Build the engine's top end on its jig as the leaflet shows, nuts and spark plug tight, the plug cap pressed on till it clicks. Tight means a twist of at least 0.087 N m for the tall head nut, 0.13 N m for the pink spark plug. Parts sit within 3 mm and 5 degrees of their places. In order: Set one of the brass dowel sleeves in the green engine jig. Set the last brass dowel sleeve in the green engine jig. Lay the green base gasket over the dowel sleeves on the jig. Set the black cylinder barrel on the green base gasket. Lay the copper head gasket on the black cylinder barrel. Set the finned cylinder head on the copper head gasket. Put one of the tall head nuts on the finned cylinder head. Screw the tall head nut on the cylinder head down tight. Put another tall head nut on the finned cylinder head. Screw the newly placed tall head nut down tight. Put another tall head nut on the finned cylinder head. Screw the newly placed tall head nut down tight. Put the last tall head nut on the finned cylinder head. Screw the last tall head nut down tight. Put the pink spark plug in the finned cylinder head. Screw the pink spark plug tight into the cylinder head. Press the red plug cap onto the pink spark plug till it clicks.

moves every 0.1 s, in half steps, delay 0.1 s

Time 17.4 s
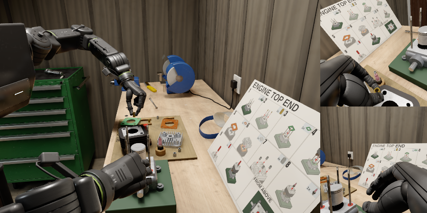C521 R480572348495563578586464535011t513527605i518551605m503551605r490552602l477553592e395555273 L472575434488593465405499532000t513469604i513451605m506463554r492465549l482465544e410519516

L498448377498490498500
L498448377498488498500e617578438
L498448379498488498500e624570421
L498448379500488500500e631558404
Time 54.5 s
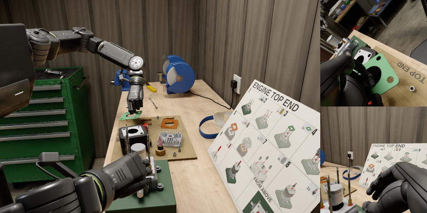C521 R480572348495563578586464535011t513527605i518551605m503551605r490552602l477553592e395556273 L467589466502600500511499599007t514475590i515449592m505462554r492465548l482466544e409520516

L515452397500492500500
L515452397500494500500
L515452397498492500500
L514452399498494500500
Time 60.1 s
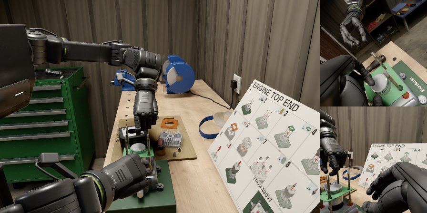C521 R480572347495563578586464535011t513527605i518551605m503551605r490552602l477553592e395556273 L480574391488599500493499600013t514479591i514445592m505462554r492465548l482466544e455532482

Lt500501500m500501506r500502505l500501504
Lm500500504r500502505
L498488500t500499500r499500505
L498470500r499500505l500500501e504482499
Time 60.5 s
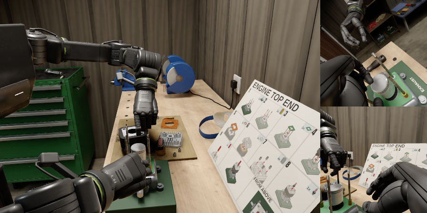C521 R480572348495563578586464535011t513527605i518551605m503551605r490552602l477553592e395556273 L480573391488599500493499600016t514481591i514441592m505463561r492468553l482467548e455532482

L498452500m500500501r499499505l500500501
L498442502r500499501l500500501
L498454502
L498472502l501500501
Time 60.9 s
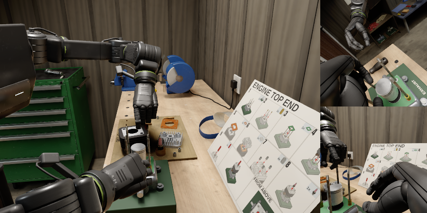C521 R480572347495563578586464535011t513527605i518551605m503551605r490552602l477553592e395556273 L480566391488599500492499600016t514480591i514441592m505463562r491467557l482467549e456528482

Lr500500498
hold
hold
hold
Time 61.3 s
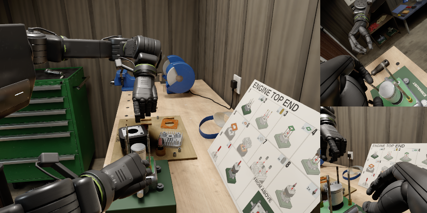C521 R480572348495563578586464535011t513527605i518551605m503551605r490552602l477553592e395556273 L481564391488599500493499600015t514480591i514441592m505463562r491467556l482467550e456528482

Lt500501500i500499500
Lt500506506i499491504m499499507r500500502
Lt500521512i500473506m498485525r499497517l501502507
Lt500536508i502461501m498454534r498471539l498492528
Lt499541494i504464494m499435521r498441536l494459537
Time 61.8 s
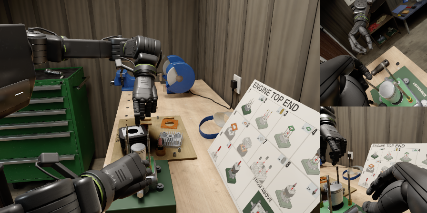C521 R480572348495563578586464535011t513527605i518551605m503551605r490552602l477553592e395556273 L480564391488599500493499600058t514501602i514414598m504447589r491462577l483469561e456528482

Lt498530487i504477492m500442501r499429512l490430513
Li503489494r500449492l494441493
Lt500505494l498468481
Ll500490489
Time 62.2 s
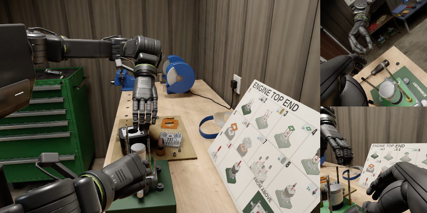C521 R480572348495563578586464535011t513527605i518551605m503551605r490552602l477553592e395556273 L480564391488599500493499600081t512531590i518391590m503390591r490390589l474399575e456528482

L497488504500502500500t500497503i500503503m500503503r500503502l501498498
L494458511500508500500t500498502i500501502m500501501r500504503
L491440523498516500500t500501500i500499500r500501501l501500500
L488456540498530498500t500499500i500499500m500501500r500501501l501501501
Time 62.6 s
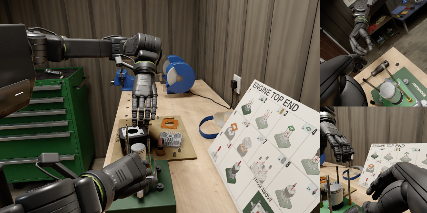C521 R480572347495563578586464535011t513527605i518551605m503551605r490552602l477553592e395556273 L480559393488599500496499600081t513529591i518391591m503391592r490392591l475397572e456526483

L485488556499540496500t500497502i500502501m500502501
L483518564499548496500t500498501i500503502m500502502e480502529
L482528568499550496500t500499501i500503502m500500501e480490529
L483532566498550498500t500502499i500500501l500499499e483482525
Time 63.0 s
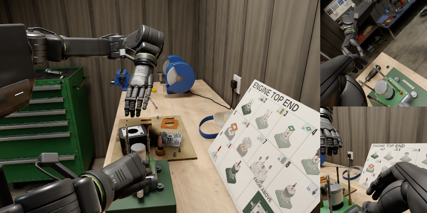C521 R480572348495563578586464535011t513527605i518551605m503551605r490552602l477553592e395555273 L478559402491600502521500598081t513528592i518394593m503393594r490393591l475397573e453525487

L483530566498550498500t500500501i500501500m500501500l500500501e483474525
L483530564498550498500t500501500i499500500m500501500e486476520
L483528562499550496500t500499500i500501500e489472516
L483528562499548496500m500500501e491474513
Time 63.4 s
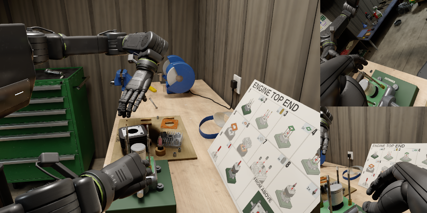C521 R480572348495563578586464535011t513527605i518551605m503551605r490552602l477553592e395555273 L475564413493600503548501588081t513528592i517394593m503393594r490393591l475398573e450521491

Re502502500 L484528560499548496500e492472511
L484526558498548498500i500499500e493474507
L484526558498550498500e495474505
L485524556498550498500e498462500
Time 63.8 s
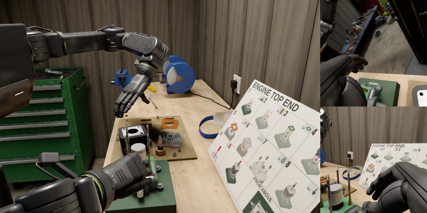C521 R480572348495563578586464535011t513527605i518551605m503551605r490552602l477553592e395555273 L473569423496600503570501571081t513527592i518393593m503393594r490393591l475398573e448517494

L485524556496550497500e499446496
L485524556496550497500e502442490
L485524554496550497500e503440486
L485526554498550498500e503444484
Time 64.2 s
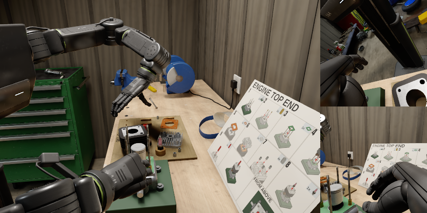C521 R480572348495563578586464535011t513527605i518551605m503551605r490552602l477553592e395555273 L471573432498600500588501548081t513527592i518393593m503393595r490393591l475398573e447508493

L486532550498544498500e506456483
L489540536500532498500e509478484
L493544523500520498500e511498488
L496532509
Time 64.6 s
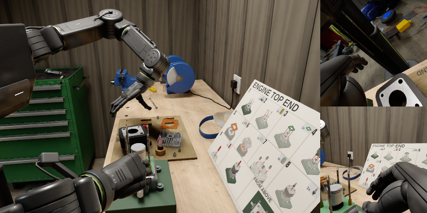C521 R480572348495563578586464535011t513527605i518551605m503551605r490552602l477553592e395555273 L469580438500600500596500529081t513527592i518393593m503393595r490393591l475398573e448504491

L497516504
hold
hold
L498524502
L500546500500498500500
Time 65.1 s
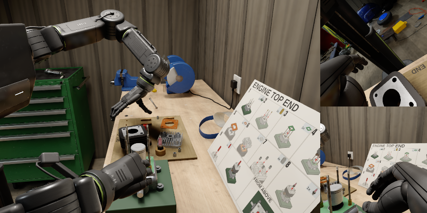C521 R480572348495563578586464535011t513527605i518551605m503551605r490552602l477553592e395555273 L469582439500600500596500527081t513527592i518393593m503393595r490393591l475398573e449504491

L500560500
L500558500500496500500
L498550502e515520485
L498544502
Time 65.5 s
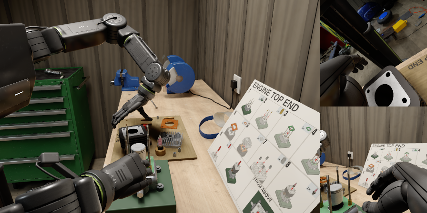C521 R480572348495563578587464535011t513527605i518551605m503551605r490552602l477553592e395555273 L469591439499600500596501528081t513527592i518393593m503393595r490393591l475398573e451509489

L498534502500500498500
L498526500
hold
L498506500
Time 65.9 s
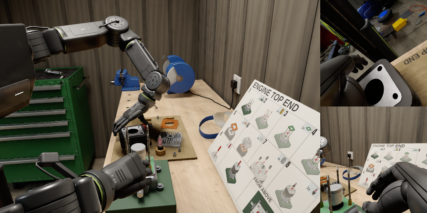C521 R480572348495563578586464535011t513527605i518551605m503551605r490552602l477553592e395555273 L469597439500600500596500529081t513527592i518393593m503393595r490393591l475398573e453511487

hold
hold
hold
Lt500497503i500506504m500506504r500505504l501503504
hold
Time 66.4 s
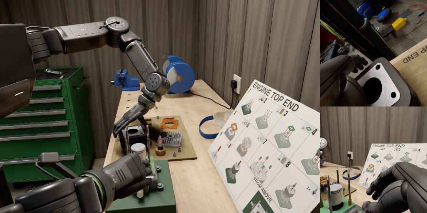C521 R480572348495563578586464535011t513527605i518551605m503551605r490552602l477553592e395555273 L469598439500600500596500529081t513527593i518395594m503395596r490394592l475398574e453511487

Li500506504m500505504r500505504l501504504
Lt500498501i500505503m500505503r500506504l500505505
Lt500498501i500504503m500505503r500506504l500505504
Lt500498502i500504503m500505503r500506503l500505504
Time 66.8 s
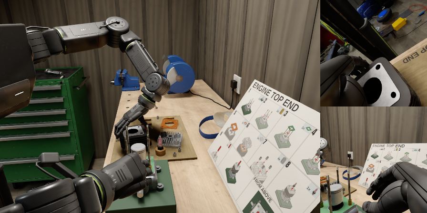C521 R480572348495563578586464535011t513527605i518551605m503551605r490552602l477553592e395555273 L469598439500600500596500529081t513523595i518402599m503402600r490402598l476406581e453511487

Lt500498502i500501501m500505503r500506503l500504503
Lt500497502i500499499m500505503r500501500l500504503
Lt500495503m500500499l500506504
Lt500495502m500499499
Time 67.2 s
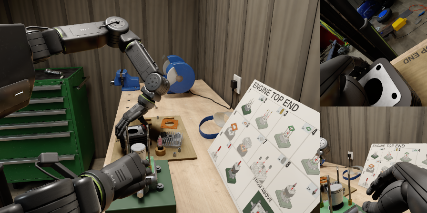C521 R480572348495563578586464535011t513527605i518551605m503551605r490552602l477553592e395555273 L469597439500600500596500529081t513519599i518402599m504404603r490404599l476411585e453511487

Lt500496502l500504502
Lt500496502r499500500l500503502
Lt500496502l500501500
Lt500496502l500499500
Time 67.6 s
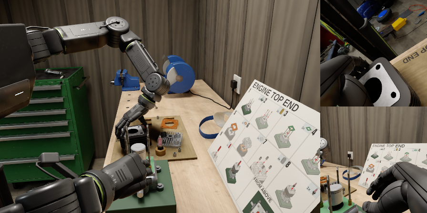C521 R480572348495563578586464535011t513527605i518551605m503551605r490552602l477553592e395555273 L469598439500600500596500529081t513514601i518401598m504403602r489403598l476416588e453511487

Lt500496502
Lt500484503i500508503m500506501r501502501l500495497
Lt501465503i499517506m500511502r501504502
Lt502450498i499524506m500516502r500507503
Lt502453498i499524506m500517503r500509503
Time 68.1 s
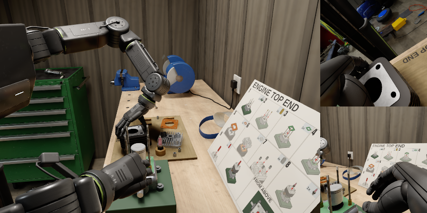C521 R480572348495563578586464535011t513527605i518551605m503551605r490552602l477553592e395555273 L470598439500600500596500529081t513509603i518403599m504404602r490403598l476411585e453511487

hold
Lr500509503
hold
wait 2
L498480500
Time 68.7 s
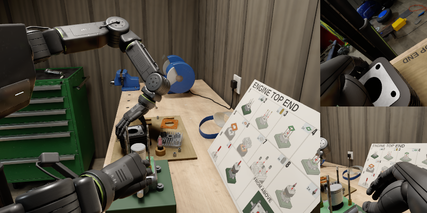C521 R480572348495563578586464535011t513527605i518551605m503551605r490552602l477553592e395555273 L469597439500600500596500528081t513509603i517404599m503404602r489404599l476411584e453511487

L496460497500496500500
L500440490500486500500
L500430480500474500500t498454497i501524505m501517502e482472517
L502426472500462500500
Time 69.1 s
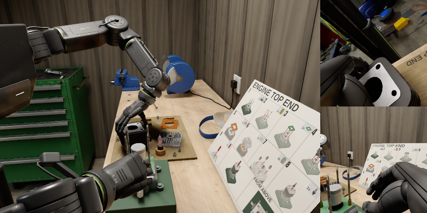C521 R480572348495563578586464535011t513527605i518551605m503551605r490552602l477553592e395555273 L470591438500600500594500534081t515509603i517403599m503404602r489404599l476411584e450509489

L503432466500456500500e479490522
L503440464500452500500e482500521
L503448464500452500500e481510523
L503450464498450500500
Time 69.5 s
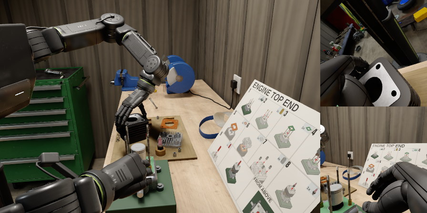C521 R480572348495563578586464535011t513527605i518551605m503551605r490552602l477553592e395555273 L471581432500600501582500558081t514509603i518404599m503404602r489404599l476411584e447507493

L503450464498452500500t497455497r501509503
L503448464498452500500e485504515
L503448464500452500500e485502515
L503450464498450500500e483496515
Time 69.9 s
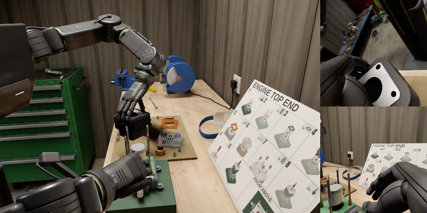C521 R480572348495563578586464535011t513527605i518551605m503551605r490552602l477553592e395555273 L472574426500600501562500578081t512509603i518404599m504404602r489403599l476411584e444508497

L503450464498450500500e489484506
L503450464498452500500
L501448464500452500500
L501450464500452500500
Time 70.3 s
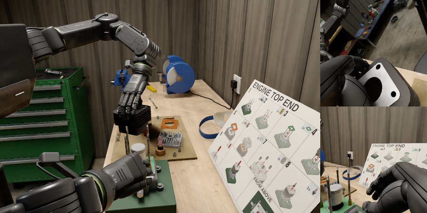C521 R480572348495563578586464535011t513527605i518551605m503551605r490552602l477553592e395555273 L473567420500600501538500593081t512509603i518404599m504404602r490403599l476410584e441505498

L503450464498452500500
L503450464498452500500
L503448464498452500500
L503448464498452500500
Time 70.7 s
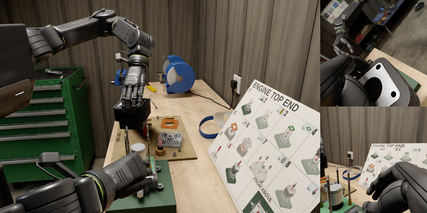C521 R480572348495563578586464535011t513527605i518551605m503551605r490552602l477553592e395555273 L474560414500600500510500599081t512509603i518404599m504404602r490403599l476410584e440501498

L501448464498452500500
L501448464500452500500
L501450464500452500500t500455497m501518502r500511503e503470486
L503450464500452498500e507474483
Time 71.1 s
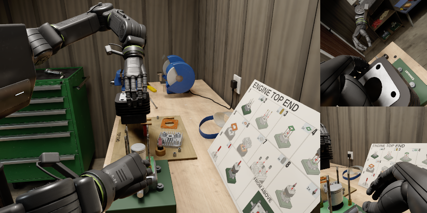C521 R480572348495563578586464535011t513527605i518551605m503551605r490552602l477553592e395555273 L475552408499600501483499598081t512509603i518404599m504404602r490403599l476410584e440495496

L503450464498450498500e506470481
L503448464498450498500e506456473
L501448464498452500500e503444464
L501448464498452500500
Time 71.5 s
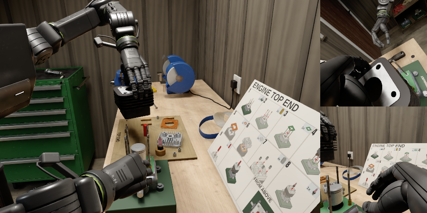C521 R480572348495563578586464535011t513527605i518551605m503551605r490552602l477553592e395555273 L476545402500600500456500590081t512509603i518404599m504404602r489403599l476410584e441489492

L503448464500452500500
L503448464500450500500
L503448464500450500500
L503450464498452498500
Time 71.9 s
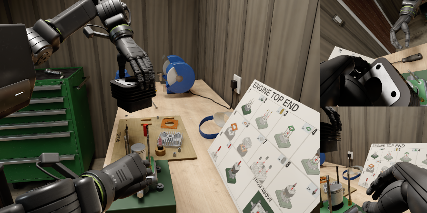C521 R480572348495563578586464535011t513527605i518551605m503551605r490552602l477553592e395555273 L477538396499600500432499574081t512509603i518404599m504404602r489403599l476410584e441479485

L503450464498452498500
L501450464498452498500t500456498r500510503e495442436
L501452465500452500500e491442431
L501458465500452500500e492446429
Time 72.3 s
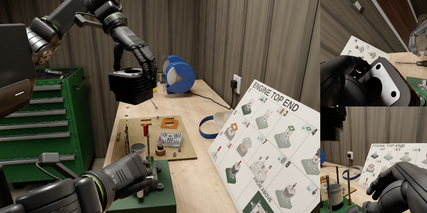C521 R480572348495563578586464535011t513527605i518551605m503551605r490552602l477553592e395555273 L478531390500600500415500552081t513509603i518404599m504404602r489404599l476410584e440469475

L502466468500452500500e494454427
L502478472500452498500e497462426
L501494474500452498500e498468426
L500524480500452498500e505478424
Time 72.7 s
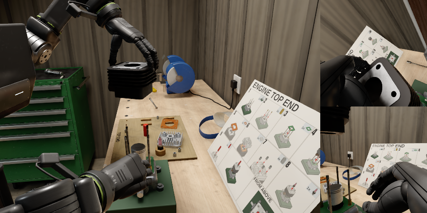C521 R480572347495563578586464535011t513527605i518551605m503551605r490552602l477553592e395555273 L479528385499600500404499526081t513509603i518404599m504404602r489404599l476410584e439462463

L501552486500454498500e513490423
L499580494500456498500e524504423
L498592500500462498500e529514426
L495586503498470500500e529518438
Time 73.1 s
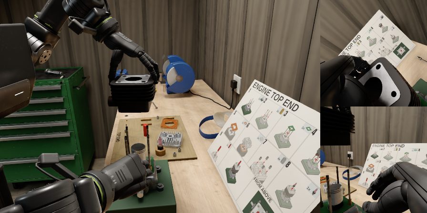C521 R480572347495562578586464535011t513527605i518551605m503551605r490552602l477553592e395555273 L480540383500600500400500501081t513509603i518404599m504404602r489404599l476410584e443462450

L495566503498478500500e524518452
L495536503e514512470
L495512503500494498500e507508485
Le503504495
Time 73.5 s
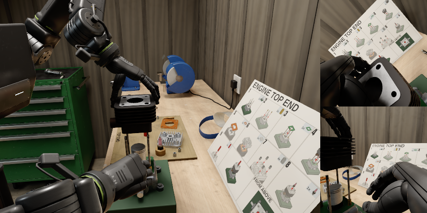C521 R480572347495562578586464535011t513527605i518551605m503551605r490552602l477553592e395555273 L480549382500600500400500491081t513509603i518404599m504404602r489404599l476410584e446464444

hold
L497492504500500500500t499457498m500519502
hold
L497496504
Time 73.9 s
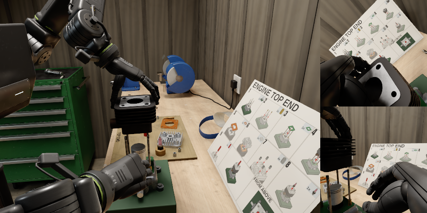C521 R480572347495562578586464535011t513527605i518551605m503551605r490552602l477553592e395555273 L480549383500600500400500490081t513509603i518404599m504404602r489404599l476410584e446464444

L495500505
L495504505
L495506505
L495506505500500500500
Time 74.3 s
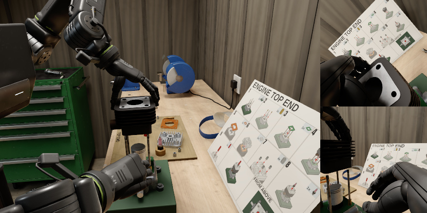C521 R480572347495562578586464535011t513527605i518551605m503551605r490552602l477553592e395555273 L479551383500600500400500490081t513509603i518404599m504404602r489404599l476410584e446464444

L495508503
L495508503
L498508502e512516500
L497506504
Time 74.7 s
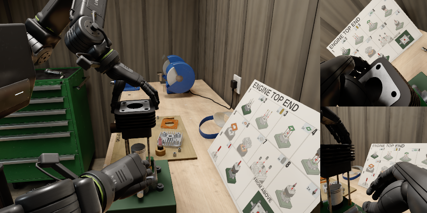C521 R480572347495562578586464535011t513527605i518551605m503551605r490552602l477553592e395555273 L479553383500600500400500490081t513509603i518404599m504404602r489404599l476410584e448466443

L497506504
L497506504
L496508501e514516501
L496508501
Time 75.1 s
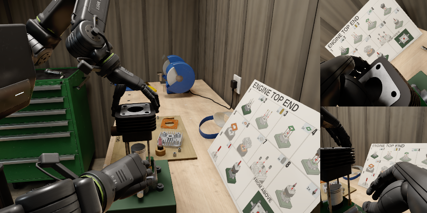C521 R480572347495562578586464535011t513527605i518551605m503551605r490552602l477553592e395555273 L479555383500600500400500490081t513509603i518404599m504404602r489404599l476410584e449468443

L496508501
L497508504500500500500
L497508504r500511503
L497508504
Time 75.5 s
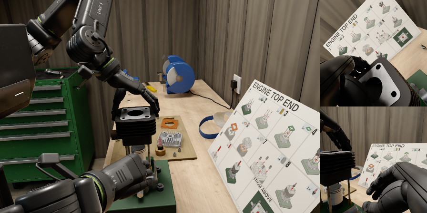C521 R480572347495562578586464535011t513527605i518551605m503551605r490552602l477553592e395555273 L479558383500600500400500491081t513509603i518404599m504404602r489404599l476410584e451470443

L497506504
L497506504
L495508503
L496508501e513518498
